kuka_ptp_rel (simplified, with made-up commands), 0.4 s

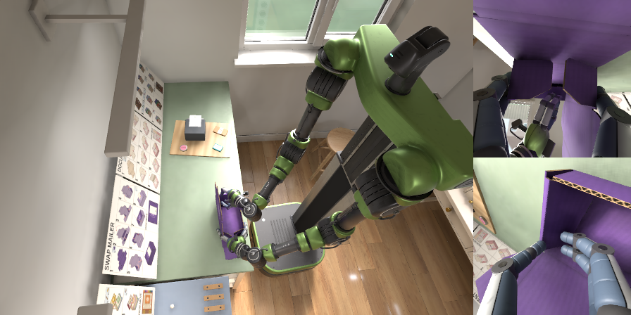R joints -44 6 67 -70 -98 -55, 473 -98 66, 40 -41 -82, -24 81 -53, 22, tips 0 -18 145, 12 21 147, -12 21 147. L joints 4 -5 72 -106 44 -30, 450 61 40, -2 -81 -59, 100 -1 -2, 120, tips 0 74 145, 12 -63 148, -12 -65 148. Torso joints 776. Base. Camera 591 453 1387, -15 -51 -85, -98 18 6

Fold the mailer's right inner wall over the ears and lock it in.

R: PTP_REL {A1 -0.28, A2 -4.64, A3 4.67, A4 -3.92, A5 10.20, A6 -11.57}
R: GRIP(23.2)
R: SET_thumb({thumb_x 0.0, thumb_y -3.9, thumb_z 0.8})
L: PTP_REL {A1 -0.06, A2 0.11, A3 -0.16, A4 -0.01, A5 -0.06, A6 0.02}
L: GRIP(105.4)
